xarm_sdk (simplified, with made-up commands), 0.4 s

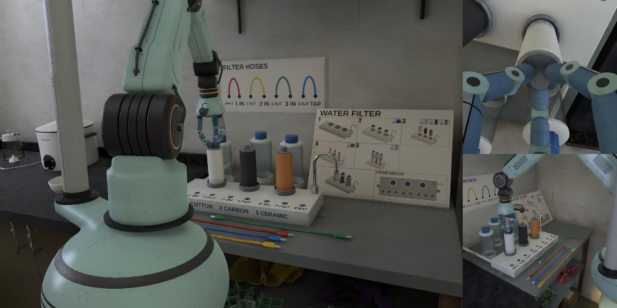R 445 339 196, 1 -2 -100, -8 100 -2, 12, tips 0 -14 146, 12 7 146, -12 7 146. Base. Camera -372 -605 495, 66 70 -27, 71 -70 -6
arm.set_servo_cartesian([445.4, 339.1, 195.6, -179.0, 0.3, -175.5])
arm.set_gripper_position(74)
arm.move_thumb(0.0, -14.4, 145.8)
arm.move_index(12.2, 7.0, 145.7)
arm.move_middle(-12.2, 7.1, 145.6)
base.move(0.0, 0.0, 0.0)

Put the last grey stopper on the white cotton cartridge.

arm.set_servo_cartesian([445.6, 339.0, 192.7, -179.0, 0.4, -175.5])
arm.set_gripper_position(2)
arm.move_thumb(0.0, -3.0, 140.3)
arm.move_index(-2.4, -1.5, 136.7)
arm.move_middle(1.7, -1.0, 137.7)
base.move(0.0, -0.1, 0.0)
